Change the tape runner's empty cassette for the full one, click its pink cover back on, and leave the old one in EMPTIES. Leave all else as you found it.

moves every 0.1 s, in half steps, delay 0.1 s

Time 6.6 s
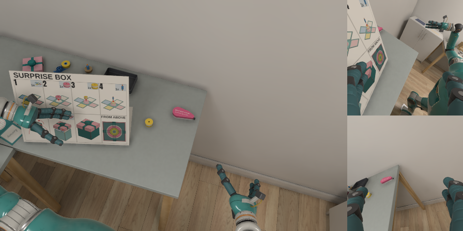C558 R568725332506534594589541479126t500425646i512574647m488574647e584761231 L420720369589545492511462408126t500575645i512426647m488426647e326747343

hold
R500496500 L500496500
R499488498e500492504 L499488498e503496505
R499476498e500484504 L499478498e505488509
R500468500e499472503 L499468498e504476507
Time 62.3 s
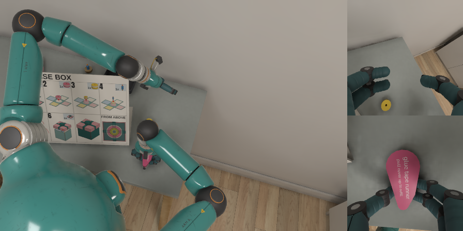C558 R492768364500600501599500488027t500476645i512524645m488518645e542714308 L508721419557577529568477430046t500532629i512469631m488469631e405652415

Rt500498500i500503500m500503500
Rt500497500i500504500m500504500
Rt500496500i500506500m500510500
Rt500495500i500507501m500512501
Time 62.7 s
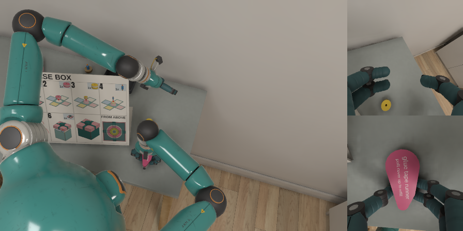C558 R492768364499600501599501488033t500473645i512526645m488520645e542714308 L508721419557577529568477430046t500532629i512469631m488469631e405652415

Ri500508501m500512501
Rt500499501i500507502m500510502
Ri500507502m500508502
R502500499m500507501
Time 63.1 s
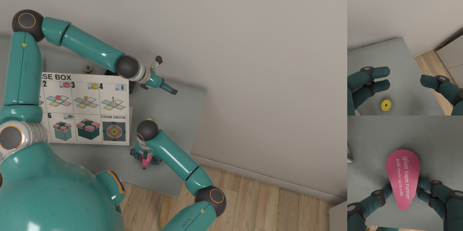C558 R492768364499600501599501488045t500469645i512532646m488530646e542714308 L508721419557577529568477430046t500532629i512469631m488469631e405652415

R502494499498500501500m500506501
R503492501
Ri500498500m500497500
Ri500494500m500495500
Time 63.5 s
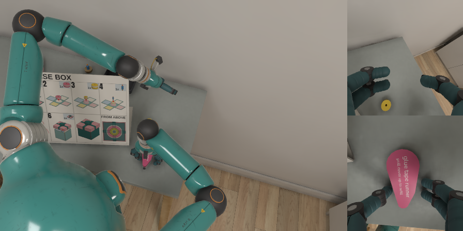C558 R492767364499600500599501488049t500469646i512536647m488536647e542713308 L508721419557577529568477430046t500532629i512469631m488469631e405652415

Rm500494500
Rt500501500i500498500m500499500
Rt500506499i500494499m500494499
Ri500493499m500494499
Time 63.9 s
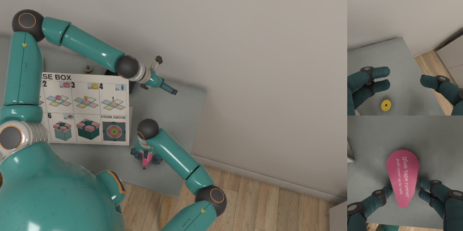C558 R492766364499600500599501488044t500470646i512531647m488531647e542713308 L508721419557577529568477430046t500532629i512469631m488469631e405652415

Rt500505500
Rt500504500i500495500m500495500
Rt500499500i500499500m500496500
Rm500496500
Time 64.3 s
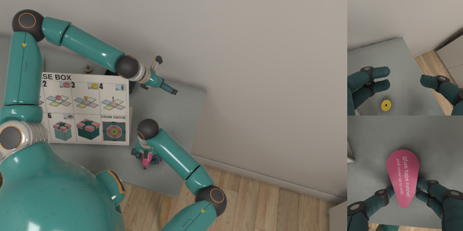C558 R492766364499600500599501488033t500475645i512526647m488525646e542713308 L508721419557577529568477430046t500532629i512469631m488469631e405652415

Rm500496500
Rm500496500
Rm500496500
Rm500496500
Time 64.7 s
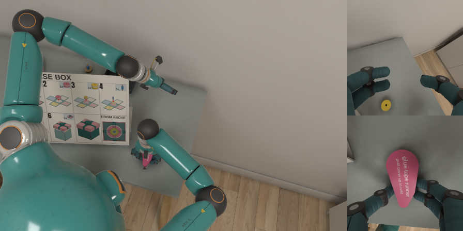C558 R492766364499600500599501488032t500473645i512526647m488520646e542713308 L508721419557577529568477430046t500532629i512469631m488469631e405652415

Rm500496500
Rt500501500i500499500m500499500
Rt500506499i500495499m500497499
Rt500507498i500494498m500496498
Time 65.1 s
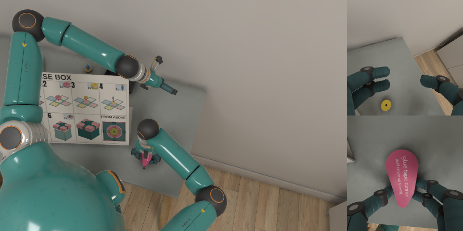C558 R492766364499600500599501488031t500473645i512525647m488518647e542713308 L508721419557577529568477430046t500532629i512469631m488469631e405652415

R502492499
R502478499t500507498i500495499m500495498
R511476498t500509497i500494498m500494498
R522486499i500493498m500493498
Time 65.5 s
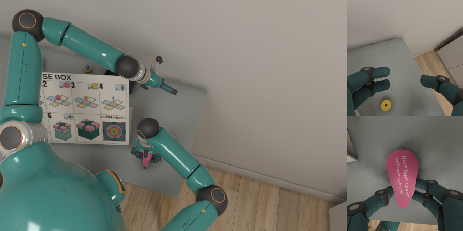C558 R493763364499600500599501488029t500475645i512524646m488518646e543711308 L508721419557577529568477430046t500532629i512469631m488469631e405652415

R522494499t500510497i500492498
Rm500492498
hold
Rt500511497i500491498
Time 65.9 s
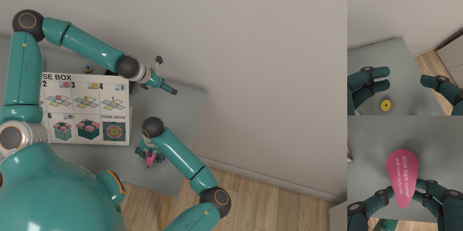C558 R496762364499600500599501488028t500475645i512524646m488518646e544710306 L508721419557577529568477430046t500532629i512469631m488469631e405652415

Rm500492497
Rt500512497m500491497
R500506500i500490498
R500514500i500490497
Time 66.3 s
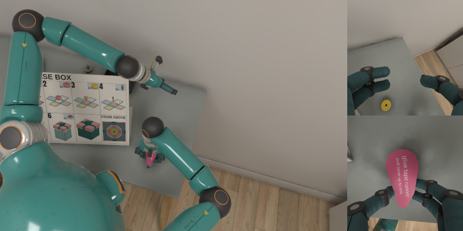C558 R496763364499600500599501488028t500475645i512524646m488518646e544711306 L508721419557577529568477430046t500532629i512469631m488469631e405652415

R500520500t500512496
R500522500502500499500t500513496
R500516500i500490497m500490497
hold
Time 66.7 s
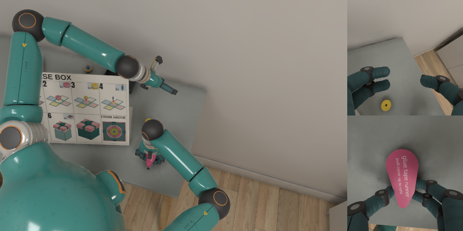C558 R496767364499600501599501488028t500475645i512523646m488518646e544713306 L508721419557577529568477430046t500532629i512469631m488469631e405652415

Rt500514496i500489497
hold
Rt500513496
Rt500506499i500495499m500495499
Rt500499500i500501500m500501500
Rt500498500i500502500m500502500
Rt500497500i500503500m500503500
Rt500496500i500504500m500504500
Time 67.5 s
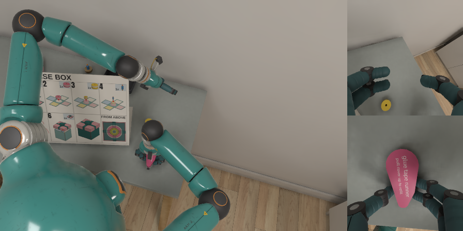C558 R496767364499600501599501488032t500473645i512526646m488520646e544713306 L508721419557577529568477430046t500532629i512469631m488469631e405652415

Rt500491500i500508500m500513500
Rt500490500i500510500m500515500
Rm500513500
Rt500496500
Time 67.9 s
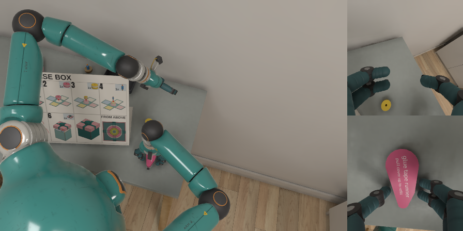C558 R496767364499600501599501488053t500464645i512534646m488533646e544713306 L508721419557577529568477430046t500532629i512469631m488469631e405652415

hold
R499484498501500502500
R501456497503500505500
R500436488514500515500
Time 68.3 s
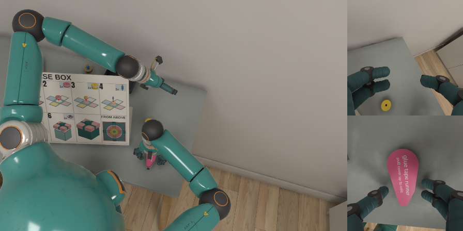C558 R495763363498600502599503488056t500463645i512536646m488536646e545711305 L508721419557577529568477430046t500532629i512469631m488469631e405652415

R495432475527500531500
R492444463536500546500
R492456458543500554500
R492468463540502549500 L500500500
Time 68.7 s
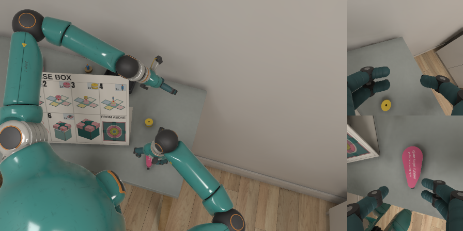C558 R493750357468591527593535493056t500463645i512536646m488536646e556717284 L508721419557577529568477430046t500532629i512469631m488469631e405652415

R495476471532502539500e509560393
R494486482521500525500
hold
R500502500502500503500
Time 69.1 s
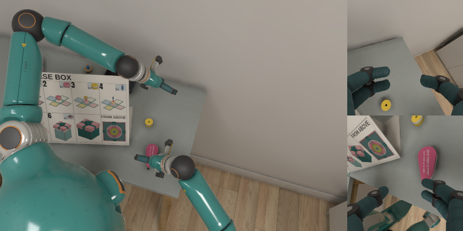C558 R492746353452577541585553500056t500463645i512536646m488536646e557726268 L508721419557577529568477430046t500532629i512469631m488469631e405652415

hold
hold
hold
hold
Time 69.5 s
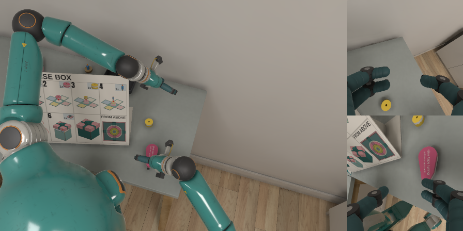C558 R492746353451577542584554500056t500463645i512536646m488536646e557726268 L508721419557577529568477430046t500532629i512469631m488469631e405652415

hold
hold
hold
hold
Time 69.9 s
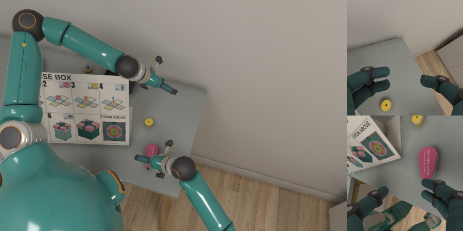C558 R492746353451577541584554500056t500463645i512536646m488536646e557726268 L508721419557577529568477430046t500532629i512469631m488469631e405652415

hold
hold
hold
hold
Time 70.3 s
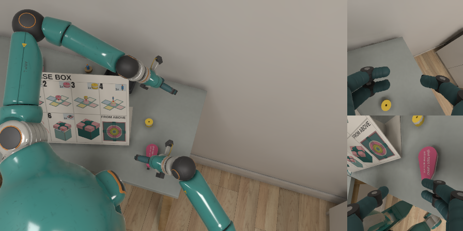C558 R492746353451577541584554500056t500463645i512536646m488536646e557726268 L508721419557577529568477430046t500532629i512469631m488469631e405652415

done
